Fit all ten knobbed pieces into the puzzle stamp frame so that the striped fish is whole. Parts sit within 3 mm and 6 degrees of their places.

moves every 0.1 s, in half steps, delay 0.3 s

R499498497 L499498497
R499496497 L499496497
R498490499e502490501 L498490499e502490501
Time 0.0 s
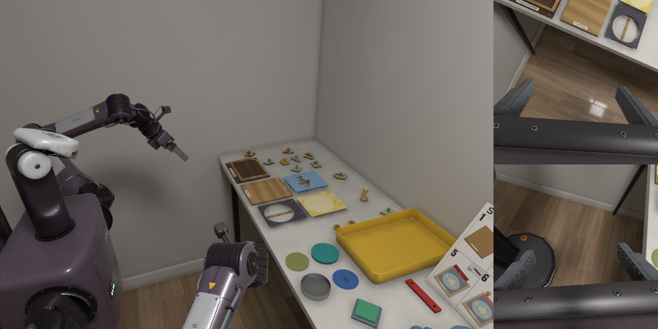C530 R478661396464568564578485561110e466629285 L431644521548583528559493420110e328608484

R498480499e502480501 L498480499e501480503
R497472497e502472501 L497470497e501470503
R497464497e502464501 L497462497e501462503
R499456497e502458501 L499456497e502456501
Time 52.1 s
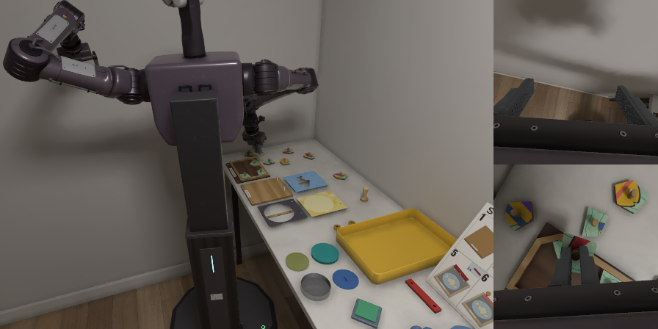C530 R502697627521594528580500440010e548599590 L330579582481583552589493544110e349545474

R445536501502528501500e405500522
R468540500501520503500e437512507
R486536498499512502500
R499522497
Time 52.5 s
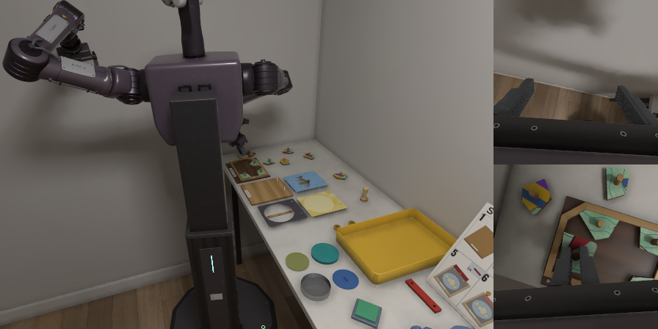C530 R485700628528593523564500423010e529600597 L330579582481583552589493544110e349545474

hold
hold
hold
hold
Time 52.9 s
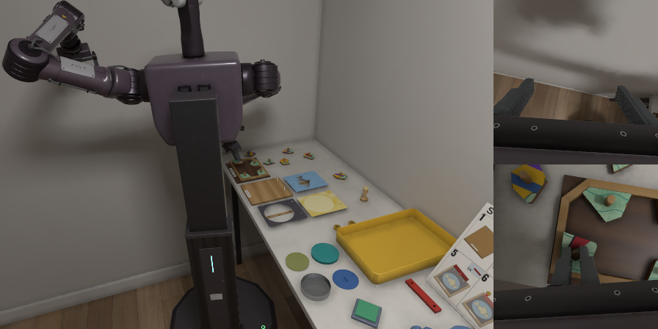C530 R480708628529594520555500417010e520603598 L330579582481583552589493544110e349545474

hold
hold
R504498499
hold
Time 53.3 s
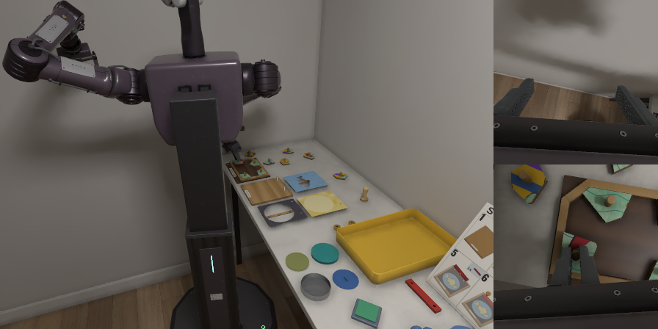C530 R480708628529594520555500417010e520603598 L330579582481583552589493544110e349545474

hold
hold
R501504496
R502508494
R501510496
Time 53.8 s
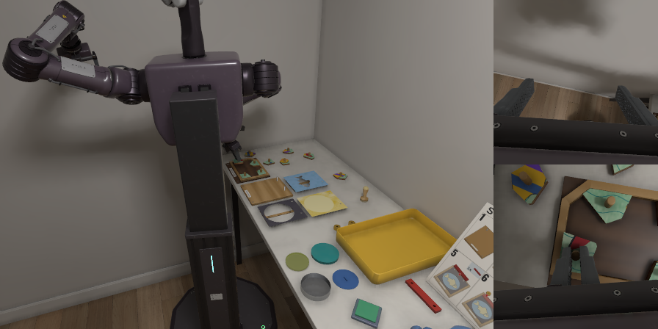C530 R480708628529594520555500417010e520602598 L330579582481583552589493544110e349545474

R501512498
R500514500
R498512499
hold
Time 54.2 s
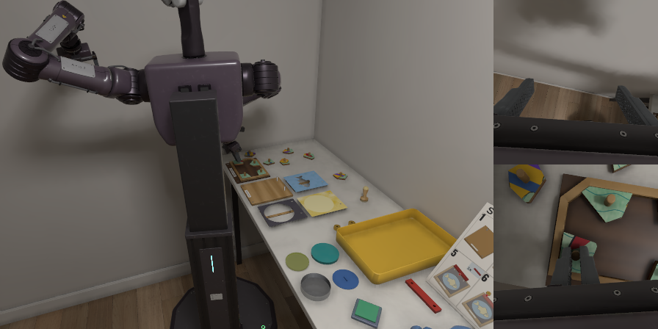C530 R480709628529594520555500417010e519603598 L330579582481583552589493544110e349545474

hold
hold
R501504498499500502512
hold
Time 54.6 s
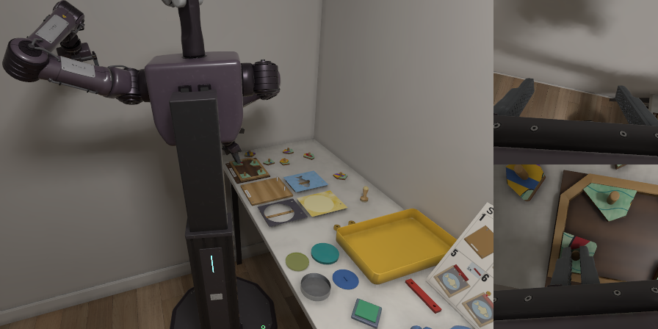C530 R480711628530593520555500417010e518605597 L330579582481583553589493544110e349545474

hold
hold
hold
hold
R503496499
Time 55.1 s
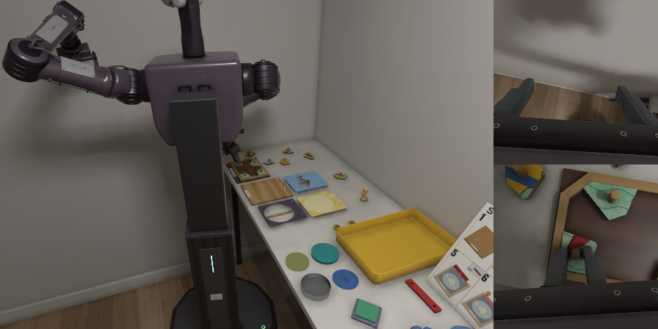C530 R480712628529594520556500417022e518605597 L330579582481583552589493544110e349545474

R499478497
R499454496
R519440493500490500500
R545438496500480500504
R575454497499474502500
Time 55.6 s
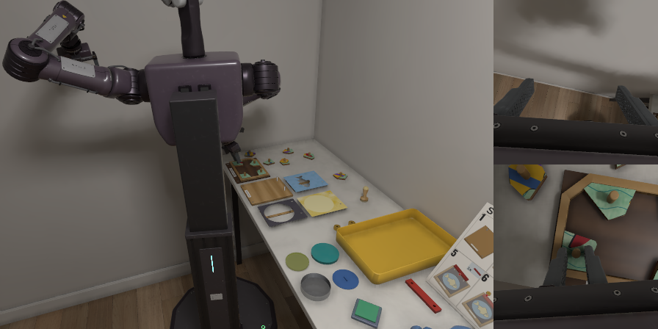C530 R479707628529594520556500417022e520602598 L330579582481583552589493544110e349545474

R596476495499472502507
R604492496499470502500e603462468
R604502498500470500504
R590510500500474500500
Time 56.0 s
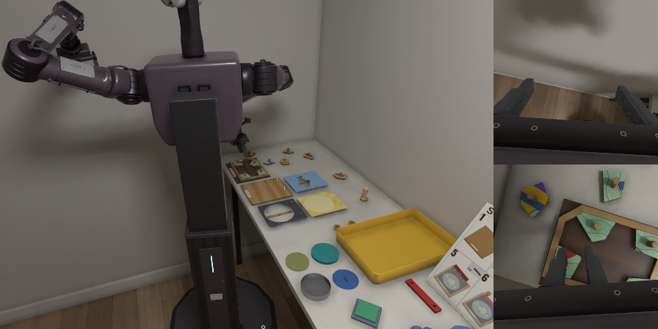C530 R494697627524594524570501428029e539594596 L330579582481583553589493544110e349545474

R577518502498478499500
R559526506498484499500
R539530508500490500500
R520520504500494500500
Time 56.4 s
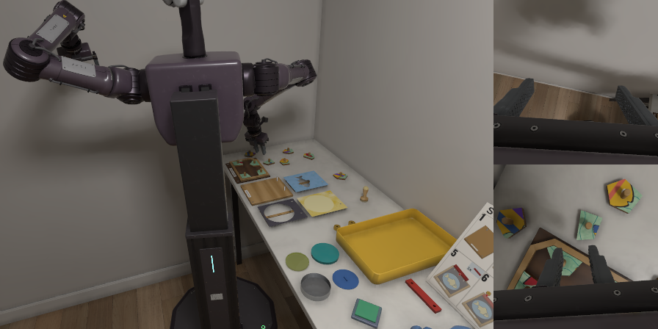C530 R512698627519594528582500442033e554589589 L330579582481583552589493544110e349545474

hold
hold
hold
hold
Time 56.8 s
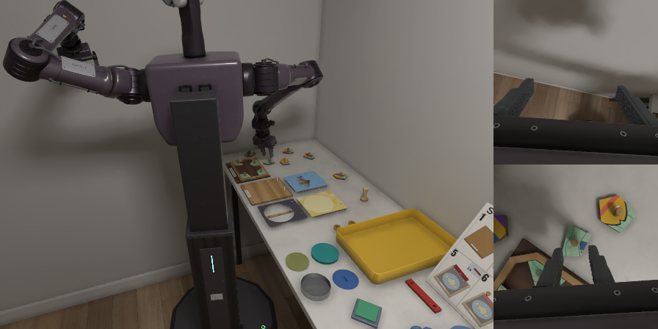C530 R519704629518594529586500448033e560589584 L330579582481583552589493544110e349545474

hold
R504522508
R508544515499500502500
R508544513
R507530511
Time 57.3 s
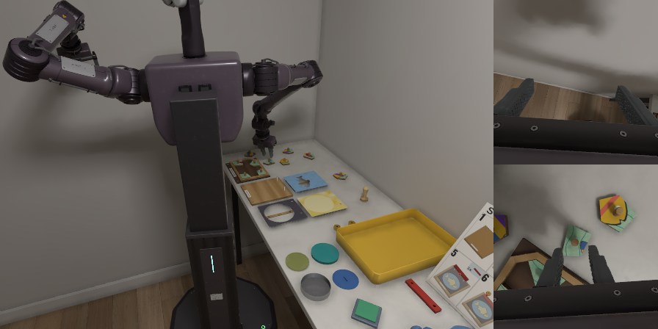C530 R519703628518594529586500448033e560589584 L330579582481583552589493544110e349545474

R503514503
hold
R501500496
R503500497502500501467
